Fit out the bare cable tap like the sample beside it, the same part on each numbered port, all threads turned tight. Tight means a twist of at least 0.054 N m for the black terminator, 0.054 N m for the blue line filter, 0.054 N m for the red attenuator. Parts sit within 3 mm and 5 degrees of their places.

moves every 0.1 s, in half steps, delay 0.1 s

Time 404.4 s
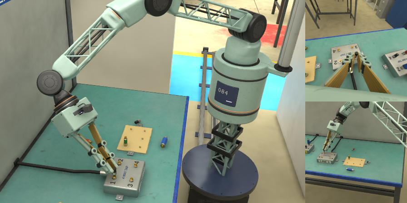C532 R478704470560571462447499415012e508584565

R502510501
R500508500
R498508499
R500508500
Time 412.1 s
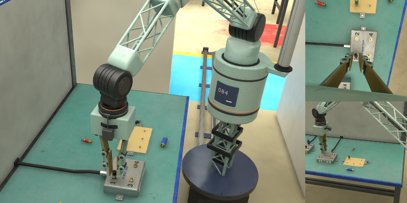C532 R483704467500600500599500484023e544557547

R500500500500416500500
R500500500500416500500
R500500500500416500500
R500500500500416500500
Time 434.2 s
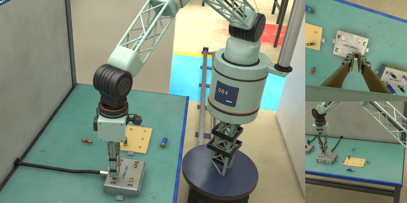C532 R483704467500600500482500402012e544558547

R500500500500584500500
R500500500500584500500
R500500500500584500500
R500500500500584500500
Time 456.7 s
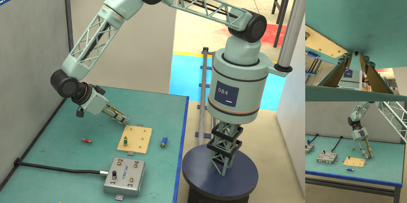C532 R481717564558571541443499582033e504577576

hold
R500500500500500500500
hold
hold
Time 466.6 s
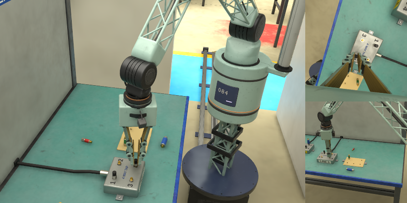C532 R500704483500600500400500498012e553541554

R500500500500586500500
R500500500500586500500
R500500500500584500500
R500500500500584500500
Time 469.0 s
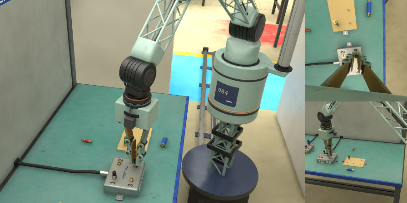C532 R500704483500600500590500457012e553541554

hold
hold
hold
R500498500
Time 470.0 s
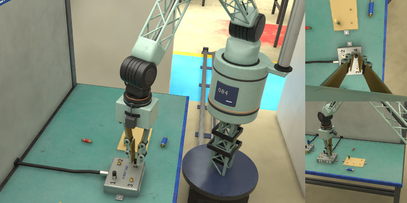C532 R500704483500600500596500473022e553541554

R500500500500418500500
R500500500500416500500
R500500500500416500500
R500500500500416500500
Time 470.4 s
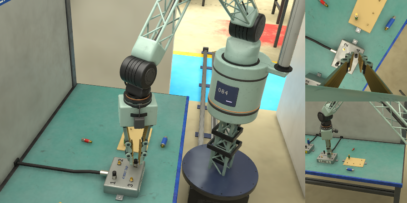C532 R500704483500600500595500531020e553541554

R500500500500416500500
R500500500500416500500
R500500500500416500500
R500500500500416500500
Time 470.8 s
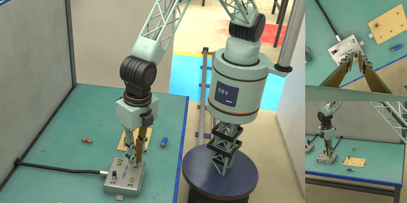C532 R500704483500600500566500575020e553541554

R500500500500416500500
R500500500500416500500
R500500500500416500500
R500500500500416500500
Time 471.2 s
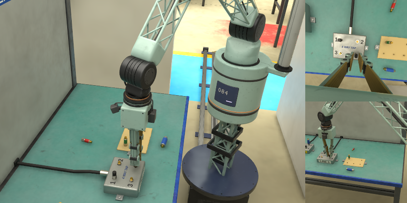C532 R500704483500600500504500600020e552541554

R500500500500416500500
R500500500500416500500
R500500500500416500500
R500500500500416500500
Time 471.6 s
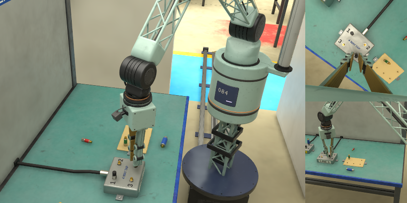C532 R500704483500600500446500584020e552541554

R500500500500416500500
R500500500500416500500
R500500500500416500500
R500502500500416500500
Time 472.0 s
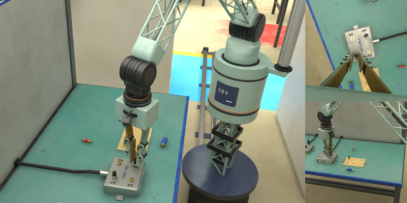C532 R500704483500600500408500538020e552541554

R500500500500416500500
R500500500500416500500
R500500500500416500500
R500500500500416500500
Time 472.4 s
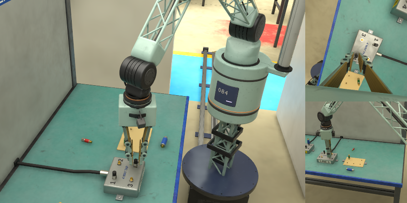C532 R501704483500600501402500478020e553541554

R500500500500416500500
R500500500500416500500
R500500500498416499500
R500500500498416499500
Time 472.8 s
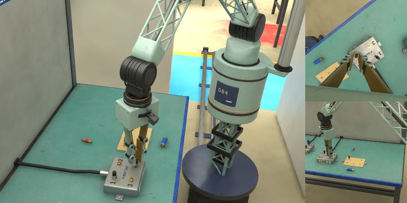C532 R500704483500600501432500426020e553541554

R500500500500416500500
R500500500500416500500
R500500500500416500500
R500500500500416500500
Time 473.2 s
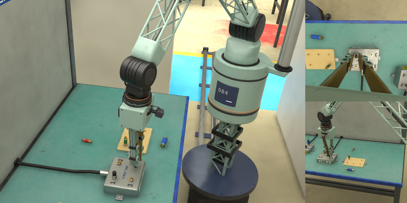C532 R501704483500600500479500402020e553541554

R500500500500416500500
R500500500500416500500
R500500500500416500500
R500500500500426500500
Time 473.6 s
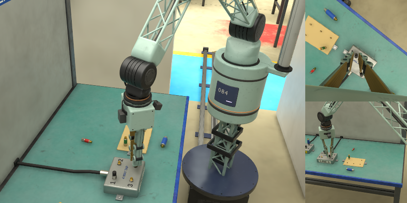C532 R500704483500600500546500411020e553541554

R500500500500456500500
hold
R500500500
hold
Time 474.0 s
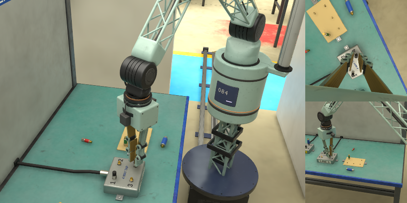C532 R501704483500600500568500427020e553541554

R500500500500500500500
R500500500500500500480
R500500500500512500500
R500500500500528500500
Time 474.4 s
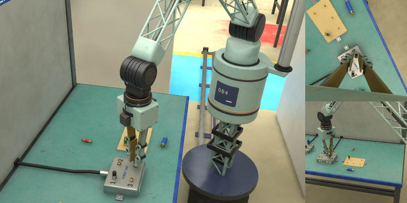C532 R500704483500600500566500425015e553541554

R500500500500548500500
R500500500500568500500
R500500500500582500500
R500500500500584500500
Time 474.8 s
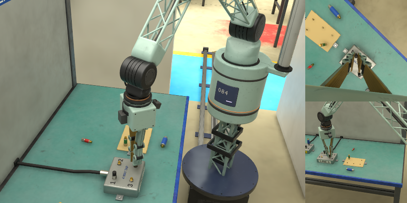C532 R500704483500600500527500404012e553541554

R500500500500584500500
R500500500500584500500
R500500500500584500500
R500500500500584500500
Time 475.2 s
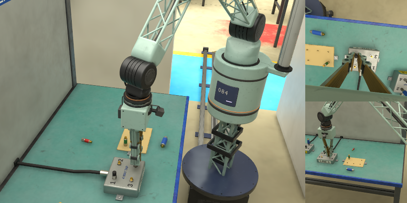C532 R500704483500600500467500406012e553541554

R500500500500584500500
R500500500500584500500
R500500500500584500500
R500500500500584500500
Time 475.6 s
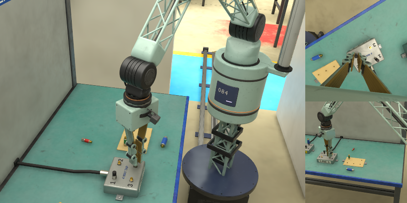C532 R500704483500600500419500442012e552541554

R500500500500584500500
R500500500500584500500
R500500500500584500500
R500500500500584500500
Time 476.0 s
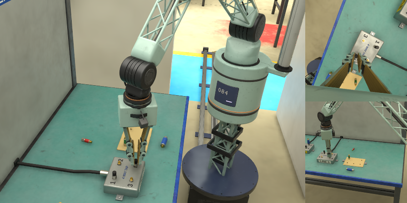C532 R500704483500600500400500498012e552541554

R500500500500584500500
R500500500500584500500
R500500500500586500500
R500500500500584500500
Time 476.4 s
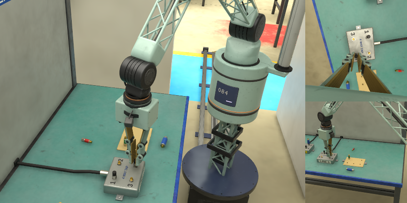C532 R500704483500600500417500556012e552541554

R500500500500584500500
R500500500500584500500
R502500501500584500500
R502500501500584500500
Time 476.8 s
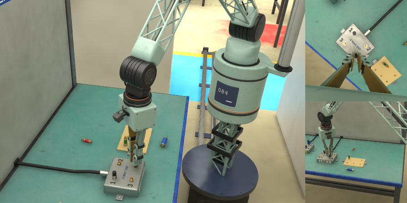C532 R500704483500600500464500593012e553541554

R500500500500584500500
R500500500501584498500
R500500500501584498500
R500500500500584500500
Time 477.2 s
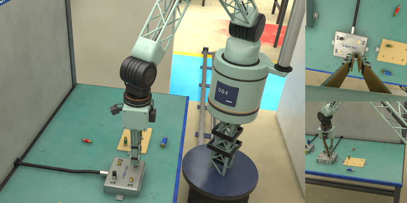C532 R500704483500600500524500597012e552541554

R502500501500584500500
R502500501500584500500
R500500500500584500500
R500500500500584500500
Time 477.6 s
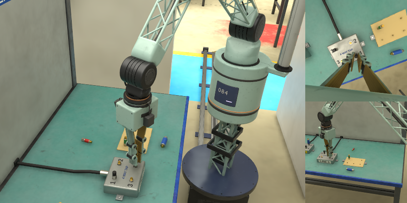C532 R500704483500600500575500566012e553541554

R500500500500584500500
R500500500500584500500
R500500500500584500500
R500500500500584500500
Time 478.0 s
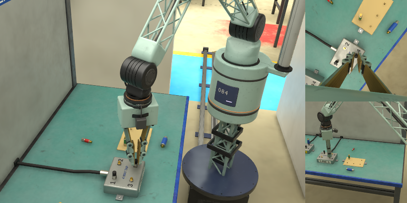C532 R500704483500600501599500511012e553541554

R500500500498584499500
R500500500500580500500
R500500500500554500500
hold
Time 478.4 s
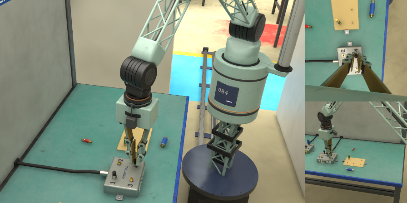C532 R500704483500600500592500461012e553541554

hold
R500500500500500500500
hold
hold
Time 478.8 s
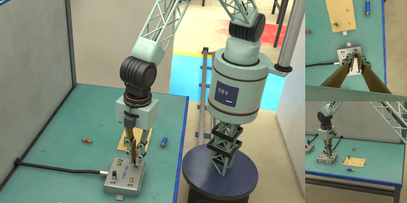C532 R500704483500600501590500457012e553541554

R500500500500484500510
R500500500500466500508
R500500500500444500500
R500500500500426500500
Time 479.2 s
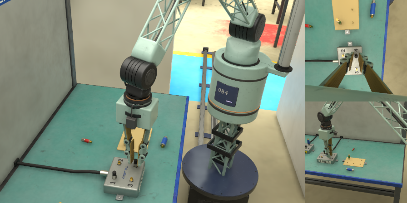C532 R500704483500600500596500472022e553541554

R500500500500416500500
R500500500500416500500
R500500500500416500500
R500500500500416500500
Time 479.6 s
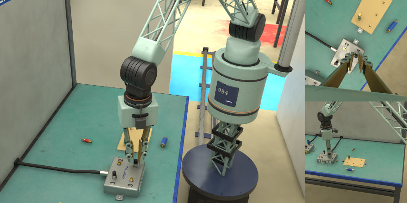C532 R500704483500600500592500538021e553541554

R500500500500416500500
R500500500500416500500
R500500500501416498500
R500500500501416498500
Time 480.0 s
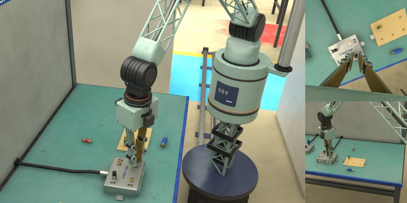C532 R500704483500600500560500580021e553541554

R500500500500416500500
R500500500500416500500
R500500500500416500500
R500500500500416500500
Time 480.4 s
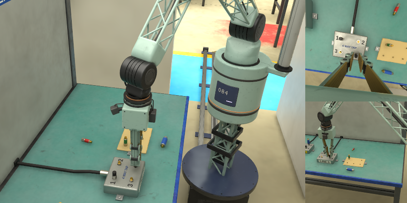C532 R500704483500600500496500600021e552541554

R500500500500416500500
R500498500500416500500
R500500500500416500500
R500500500500416500500
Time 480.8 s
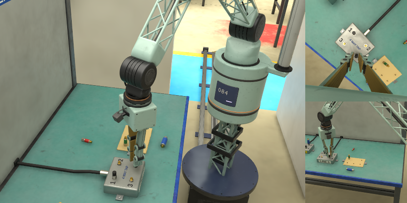C532 R500704483500600500440500580021e553541554

R500500500500416500500
R500500500500416500500
R500500500500416500500
R500500500500416500500
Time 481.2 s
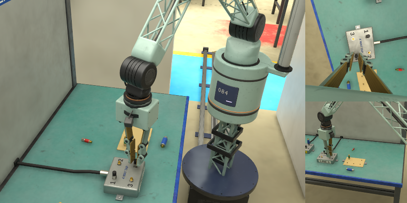C532 R501704483500600500407500538021e553541554

R500502500500416500500
R500500500500416500500
R500500500500416500500
R500500500500416500500
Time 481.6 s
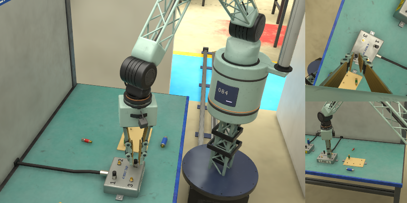C532 R500704483500600500402500478021e553541554

R500500500500416500500
R500500500500416500500
R500500500500416500500
R500500500500416500500
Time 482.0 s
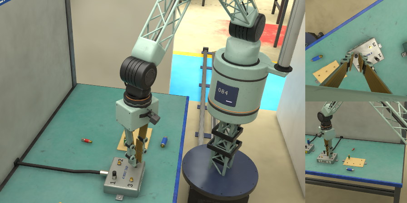C532 R500704483500600500438500421021e553541554

R500500500500416500500
R500500500500416500500
R500500500500416500500
R500500500500416500500
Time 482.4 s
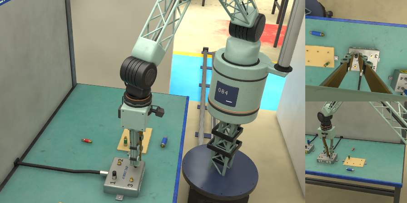C532 R500704483500600500494500400021e553541554

R500500500500416500500
R500500500500416500500
R500500500500416500500
R500500500500426500500
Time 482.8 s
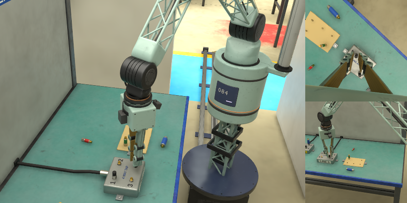C532 R500704483500600500546500411021e553541554

R500500500500456500500
hold
hold
R500500500500518500479
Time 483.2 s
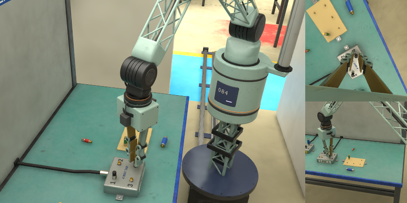C532 R500704483500600500568500427021e553541554

R500500500500536500500
R500500500500556500500
R500500500500574500500
R500500500500582500500
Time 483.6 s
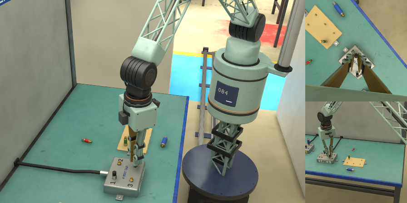C532 R500704483500600500537500407012e553541554

R500500500500584500500
R500500500500584500500
R500500500500586500500
R500500500500584500500
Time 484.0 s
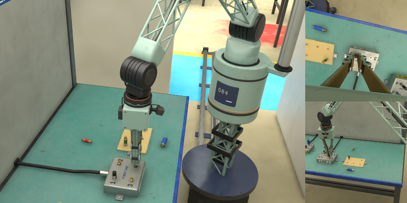C532 R500704483500600500485500401012e553541554

R500500500500584500500
R500500500500584500500
R500500500500584500500
R500500500500584500500
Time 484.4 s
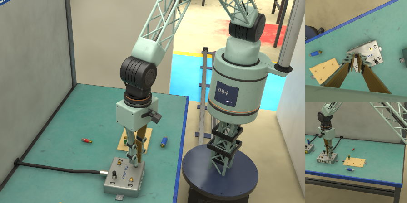C532 R500704483500600500425500433012e553541554

R500500500500584500500
R500500500500584500500
R500500500500584500500
R500500500500584500500
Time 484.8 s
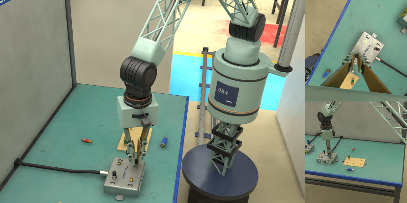C532 R500704483500600500401500488012e553541554

R500500500500584500500
R500500500500584500500
R500500500500584500500
R500500500500584500500
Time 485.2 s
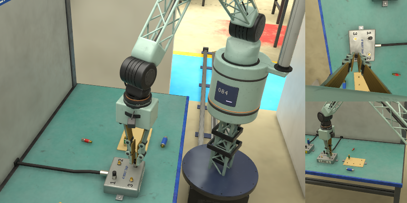C532 R500704483500600500412500547012e553541554

R500500500500584500500
R500500500500584500500
R500500500500584500500
R500500500500584500500
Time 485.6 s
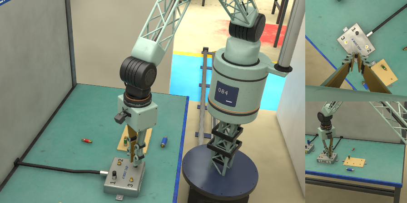C532 R500704483500600500454500589012e552541554

R500500500500584500500
R500500500500584500500
R500500500500584500500
R500500500500584500500
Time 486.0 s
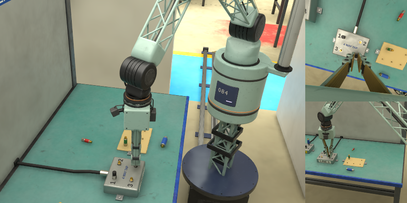C532 R500704483500600500514500599012e552541554

R500500500500584500500
R500500500500584500500
R500500500500584500500
R500500500500584500500
